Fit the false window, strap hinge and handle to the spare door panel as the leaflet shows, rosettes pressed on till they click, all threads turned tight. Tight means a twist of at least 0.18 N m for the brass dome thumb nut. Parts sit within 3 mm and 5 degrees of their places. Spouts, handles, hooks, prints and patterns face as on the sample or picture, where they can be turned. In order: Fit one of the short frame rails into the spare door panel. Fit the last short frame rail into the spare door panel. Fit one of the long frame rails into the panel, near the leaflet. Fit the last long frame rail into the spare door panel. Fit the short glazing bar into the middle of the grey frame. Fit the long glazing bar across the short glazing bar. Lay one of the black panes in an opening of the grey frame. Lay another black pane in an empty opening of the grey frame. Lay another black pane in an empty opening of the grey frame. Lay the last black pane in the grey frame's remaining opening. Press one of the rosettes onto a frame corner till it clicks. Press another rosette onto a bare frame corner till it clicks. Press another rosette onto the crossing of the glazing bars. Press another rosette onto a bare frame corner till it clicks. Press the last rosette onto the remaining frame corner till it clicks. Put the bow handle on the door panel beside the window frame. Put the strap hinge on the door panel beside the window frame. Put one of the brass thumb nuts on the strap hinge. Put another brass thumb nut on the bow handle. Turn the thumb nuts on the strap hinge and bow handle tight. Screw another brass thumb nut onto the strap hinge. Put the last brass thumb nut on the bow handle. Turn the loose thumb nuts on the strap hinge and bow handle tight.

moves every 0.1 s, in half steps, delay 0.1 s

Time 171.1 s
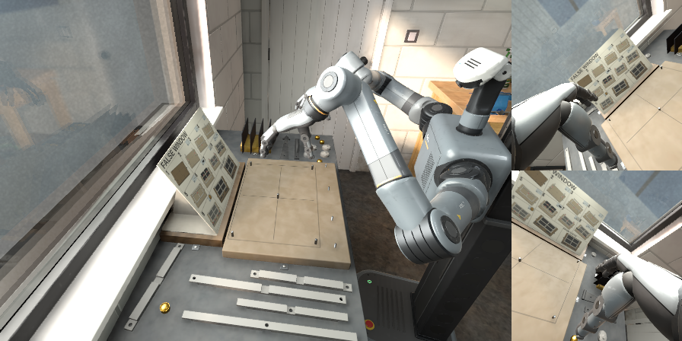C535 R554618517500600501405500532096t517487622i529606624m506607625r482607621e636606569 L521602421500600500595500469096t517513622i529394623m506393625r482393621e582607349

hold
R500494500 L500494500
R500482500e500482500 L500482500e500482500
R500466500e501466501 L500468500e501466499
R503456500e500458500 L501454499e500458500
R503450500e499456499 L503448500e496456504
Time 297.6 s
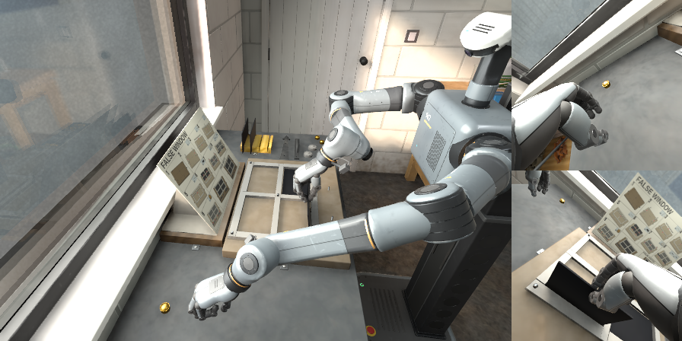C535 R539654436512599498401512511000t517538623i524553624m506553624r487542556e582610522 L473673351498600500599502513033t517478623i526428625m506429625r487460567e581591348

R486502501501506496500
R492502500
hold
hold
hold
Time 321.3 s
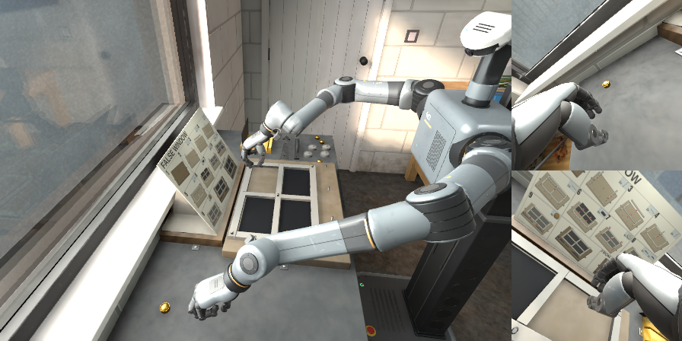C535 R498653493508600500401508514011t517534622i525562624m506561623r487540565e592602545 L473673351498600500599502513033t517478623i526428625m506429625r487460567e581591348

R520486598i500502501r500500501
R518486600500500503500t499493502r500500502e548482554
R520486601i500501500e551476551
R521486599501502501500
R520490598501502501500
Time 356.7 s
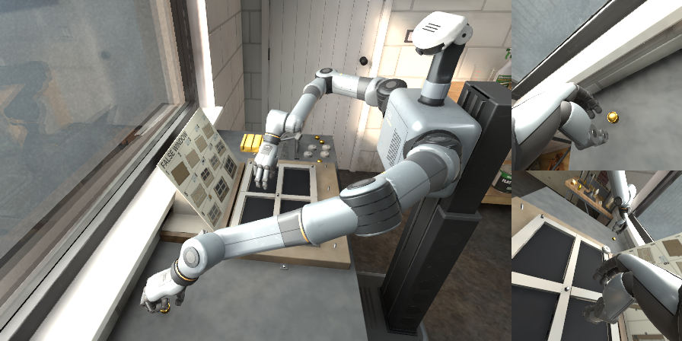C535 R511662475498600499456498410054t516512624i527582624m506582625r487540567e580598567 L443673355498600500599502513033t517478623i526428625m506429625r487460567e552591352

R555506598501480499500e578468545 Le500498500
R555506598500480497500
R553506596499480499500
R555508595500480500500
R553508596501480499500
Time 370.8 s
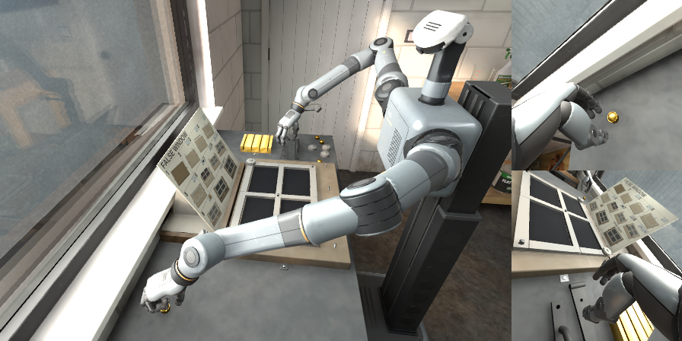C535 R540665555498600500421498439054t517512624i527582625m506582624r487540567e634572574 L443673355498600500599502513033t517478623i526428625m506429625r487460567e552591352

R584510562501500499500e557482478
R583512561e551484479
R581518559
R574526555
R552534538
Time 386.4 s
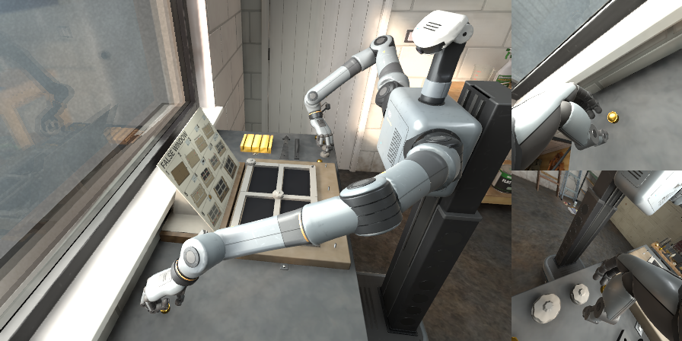C535 R577675553500600499538499407054t517511623i527582625m506582625r487540567e632572575 L443673355498600500599502513033t517478623i526428625m506429625r487460567e552591352

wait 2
R504504501500484500500
R510508504500468500500
R512510505500464500500
R512510505501464499500
R512510505501464499500
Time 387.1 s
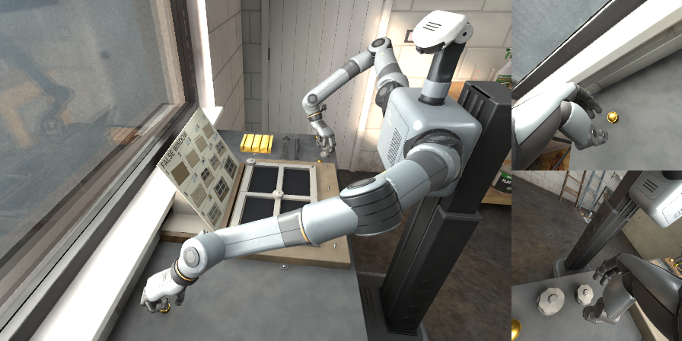C535 R580677554501600500560499420054t517511623i527582625m506582625r487540567e630575576 L443673355498600500599502513033t517478623i526428625m506429625r487460567e552591352

R512512505500466500500
R507520501500480500500
R504528498
R501526499
R500516500500500500500
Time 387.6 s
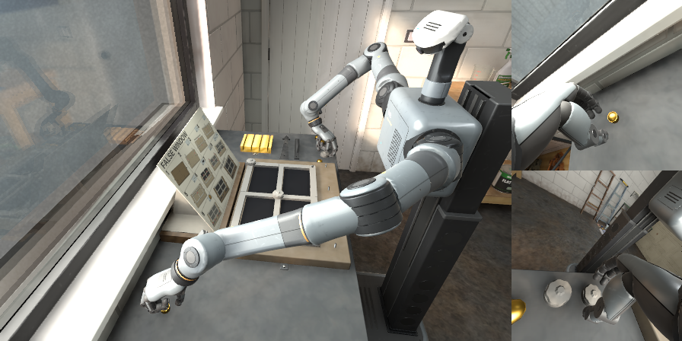C535 R581683555501600500572499431054t517511623i527582625m506582625r487540567e627580578 L443673355498600500599502513033t517478623i526428625m506429625r487460567e552591352

R500506500
hold
hold
Rt500506500i500495500m500495500
hold
Ri500495500m500495500
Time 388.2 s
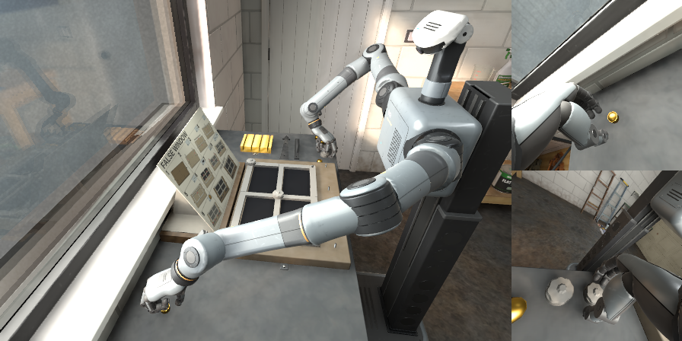C535 R581683555501600500572499431048t517514623i526578625m506578625r487540567e627581578 L443673355498600500599502513033t517478623i526428625m506429625r487460567e552591352

Rt500504500i500495500m500495500
Rt500504500i500495500m500495500
R500502500t500504500i500495500m500495500
Rt500504500i500495500m500495500
Rt500501500i500495500m500495500
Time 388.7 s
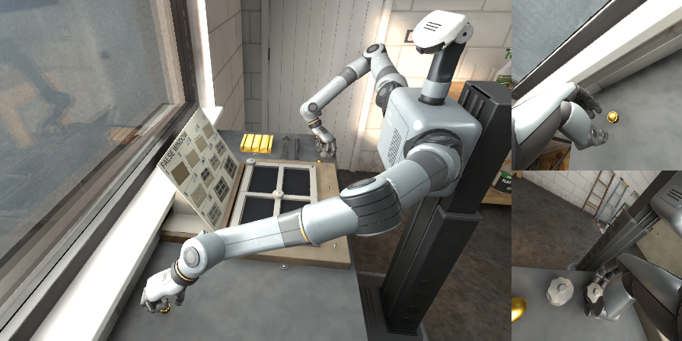C535 R581683555501600500572499431037t517517624i526571625m506571625r487540567e627581578 L443673355498600500599502513033t517478623i526428625m506429625r487460567e552591352

Rt500502500i500499500m500499500
Rt501508499i500498499m500498499r500500498
Rt501513498i500496499m500496498r500500497
Rt501514498i500495499m500495498
Rt501514498i500493499m500494498r500500497
Rt501514498r500500497
hold
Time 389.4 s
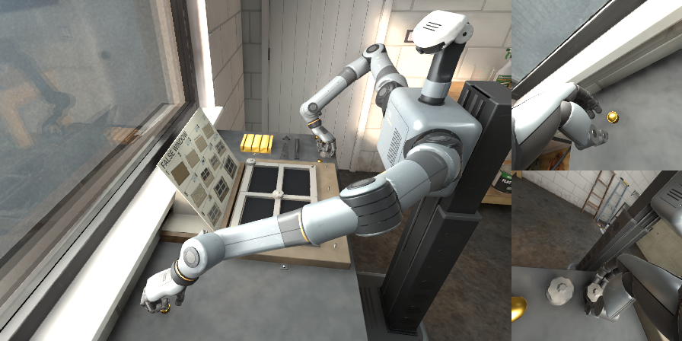C535 R581683555501600500572499431035t517519623i526570625m506571624r487541563e627581578 L443673355498600500599502513033t517478623i526428625m506429625r487460567e552591352

Rr500500497
hold
R500488500
R500466500r500501497
R496452486t500509499i500495499m500495499
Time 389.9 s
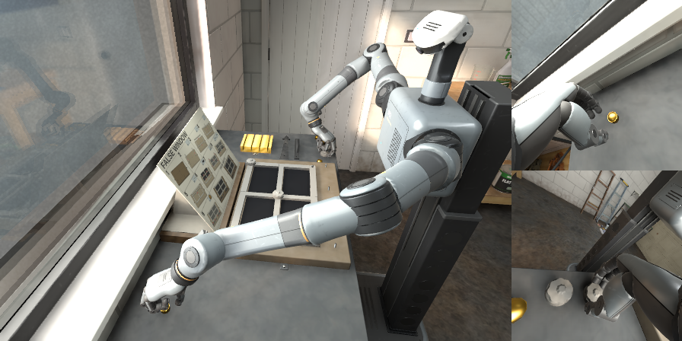C535 R581680555501600500572499431035t517519624i526570625m506571624r487541559e628578577 L443673355498600500599502513033t517478623i526428625m506429625r487460567e552591352

R492450461
R487456437500502500500r500501499
R480466418t501510498i500496499
R475472405499504499500
R473476401
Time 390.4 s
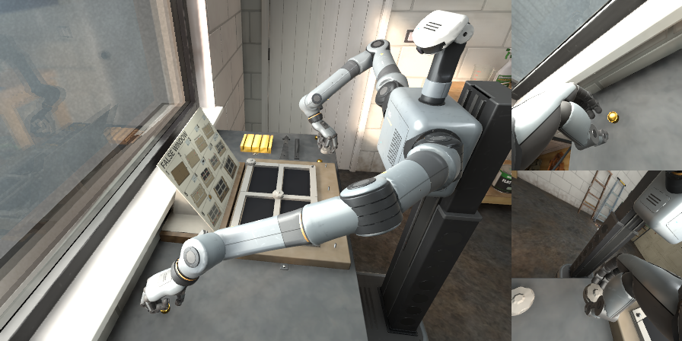C535 R577669536501600500571499429035t516519623i526570625m506571625r486542557e627578577 L443673355498600500599502513033t517478623i526428625m506429625r487460567e552591352

R476480401500504500500t501512498i500495499
R476486401t502513498i500494499m500494498
R475492399499502501500t502514498m500493498e441552506
R476496398497504500500e429556498
R475498399e423560493
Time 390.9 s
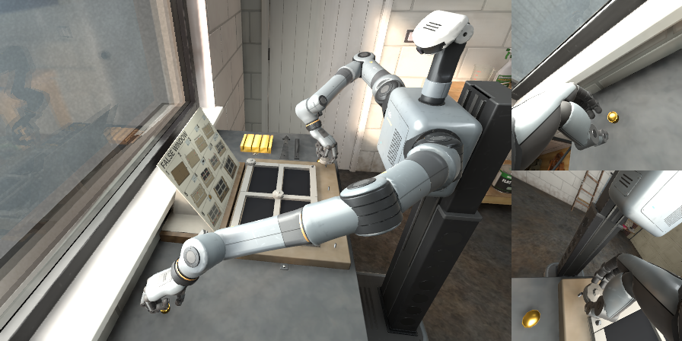C535 R570666508501600500569499427035t517519623i526571625m506571625r486542557e612592579 L443673355498600500599502513033t517478623i526428625m506429625r487460567e552591352

R475500399499504501500
R475500399499504501500
R476500398
R473500398499504501500
R473498398e416544446
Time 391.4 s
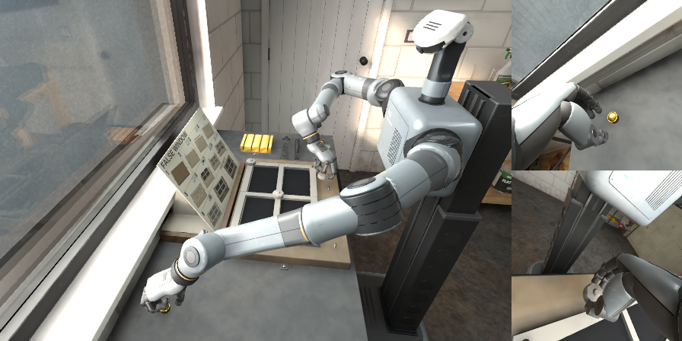C535 R562666480501600500566499425035t517519624i526571625m506571625r486542557e589609571 L443673355498600500599502513033t517478623i526428625m506429625r487460567e551590352

R476498398500504500500e417534439
R475500399500504500500e423528433
R473500401499504501500e430524429
R475500399e436522424
R475500399499504501500e442516418
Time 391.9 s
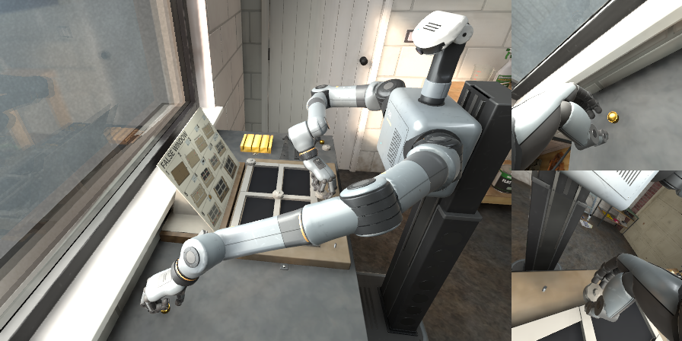C535 R555666452501600500564499423035t517519624i526571625m506571625r486542557e567617551 L443673355498600500599502513033t517478623i526428625m506429625r487460567e552591352

R473500398e449512416
R472502400499504501500e454508413
R472500400e461504411
R473502401499504501500e468502410
R475502402e477502409
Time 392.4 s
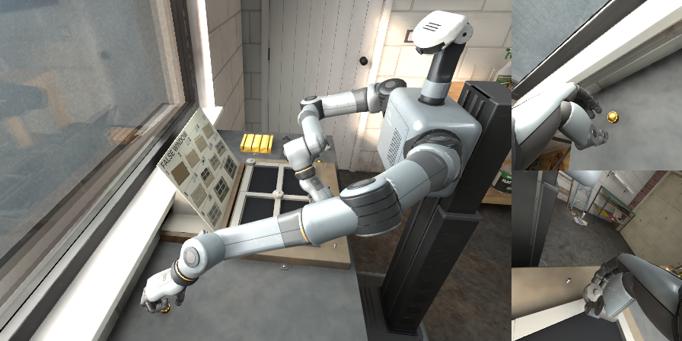C535 R548666424501600500562500421035t517519624i526571625m506571625r486542557e555618525 L443673355498600500599502513033t517478623i526428625m506429625r487460567e552591352

R476506416499504501500e484500422
R481512440e493500442
R488514465e498502469
hold
Rt500511498m500494498
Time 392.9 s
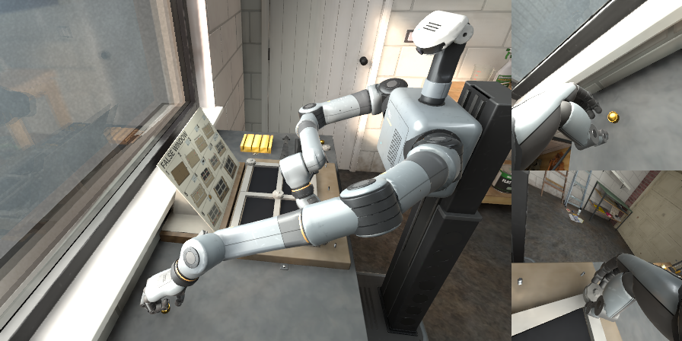C535 R545668409501600500560500420035t517519624i526571625m506571625r486542557e552618511 L443673355498600500599502513033t517478623i526428625m506429625r487460567e552591352

Rt500509498i500495499m500495498
R499500501499500501500
Rm500495499
R500500500t501510499i500496499m500496499
hold
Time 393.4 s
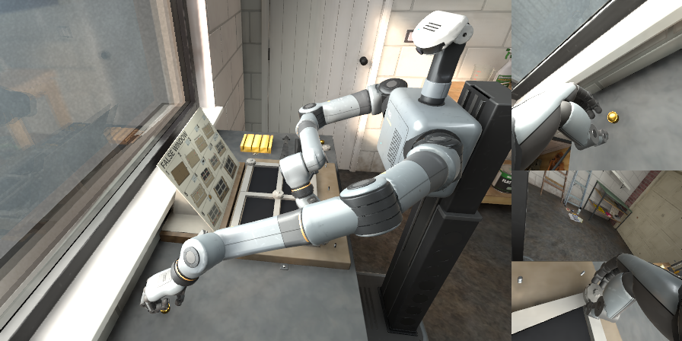C535 R544668409500600499560500420035t516519623i526570625m506571625r486542557e553618511 L443673355498600500599502513033t517478623i526428625m506429625r487460567e552591352

hold
R500502500499502499500
R499506499
R499508499
R500508500
